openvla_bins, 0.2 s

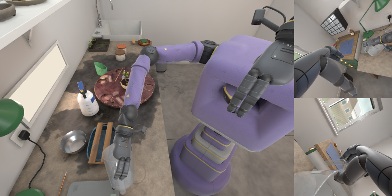R -96 250 502, -32 92 21, 16 27 -95, 39, tips 17 13 105, 26 67 106, 7 67 106. L 216 -6 315, -1 71 71, 68 -52 52, 83, tips 17 11 104, 26 -92 107, 7 -92 107. Camera 740, 1 -71 -71

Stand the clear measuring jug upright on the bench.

145 131 131 140 114 122 73 128 128 128 128 128 128 128 128 128 128 128 128 128 128 128 255 128 128 128 128 128 128 128 128 128
